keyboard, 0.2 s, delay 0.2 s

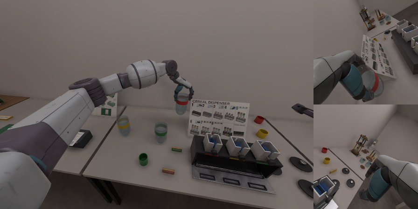R 566 321 179, 26 97 3, 96 -26 12, 30, tips 22 23 153, 22 93 155, 9 54 93. L 189 387 656, 0 100 1, -98 0 -18, 81, tips 21 -8 153, 30 -108 155, 6 -110 155. Base. Camera 685, 0 56 83, 100 0 0

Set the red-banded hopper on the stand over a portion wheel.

L> d14 r19 s39 e3 x15
